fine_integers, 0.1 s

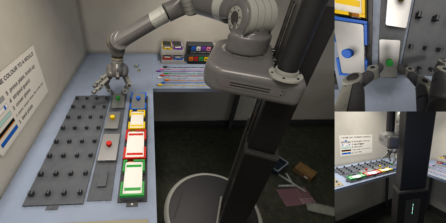R 655 -124 70, 8 4 -100, 89 45 9, 36, tips 0 -30 176, 30 122 160, 0 28 178, -30 124 157. Base. Camera 82 784 712, 24 -77 -59, -95 -32 4
65517,-12414,6950,16238,26327,1136,3557,0,-3047,17585,3034,12185,15954,0,2840,17813,-3034,12402,15732,0,0,0

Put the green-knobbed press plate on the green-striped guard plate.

65525,-12420,6237,16239,26318,1140,2960,0,-2547,17585,3034,12574,15567,0,2340,17813,-3034,12457,15675,12,1,-2
